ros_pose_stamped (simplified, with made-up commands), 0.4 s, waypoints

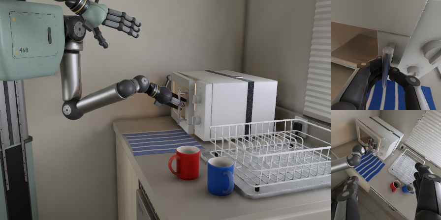R 471 54 462, 31 76 -57, 93 -11 35, 126, tips 0 -75 145, 23 74 147, 0 74 147, -23 74 147. L 498 493 154, 52 72 -47, 81 -59 -1, 0, tips 0 4 141, 23 5 140, 0 -5 146, -23 -8 146. Camera 1092 -803 466, -45 86 -23, 88 47 1
right_pose: {position: {x: 0.4709, y: 0.0543, z: 0.4619}, orientation: {x: -0.610, y: -0.645, z: -0.429, w: 0.168}}
right_gripper: {position: 0.1261}
right_thumb: {thumb_x: 0.0000, thumb_y: -0.0753, thumb_z: 0.1451}
right_index: {index_x: 0.0230, index_y: 0.0736, index_z: 0.1467}
right_middle: {middle_x: 0.0000, middle_y: 0.0736, middle_z: 0.1467}
right_ring: {ring_x: -0.0230, ring_y: 0.0736, ring_z: 0.1467}
left_pose: {position: {x: 0.4982, y: 0.4934, z: 0.1539}, orientation: {x: -0.764, y: -0.386, z: -0.459, w: 0.238}}
left_gripper: {position: 0.0000}
left_thumb: {thumb_x: 0.0000, thumb_y: 0.0045, thumb_z: 0.1413}
left_index: {index_x: 0.0230, index_y: 0.0054, index_z: 0.1404}
left_middle: {middle_x: 0.0000, middle_y: -0.0052, middle_z: 0.1458}
left_ring: {ring_x: -0.0230, ring_y: -0.0084, ring_z: 0.1458}

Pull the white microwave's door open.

right_pose: {position: {x: 0.4665, y: 0.0512, z: 0.4633}, orientation: {x: -0.609, y: -0.644, z: -0.431, w: 0.168}}
left_pose: {position: {x: 0.4400, y: 0.4593, z: 0.1550}, orientation: {x: -0.768, y: -0.376, z: -0.465, w: 0.230}}
left_thumb: {thumb_x: 0.0000, thumb_y: -0.0176, thumb_z: 0.1274}
left_index: {index_x: 0.0230, index_y: 0.0083, index_z: 0.1393}
left_middle: {middle_x: 0.0000, middle_y: 0.0100, middle_z: 0.1382}
left_ring: {ring_x: -0.0230, ring_y: 0.0090, ring_z: 0.1380}
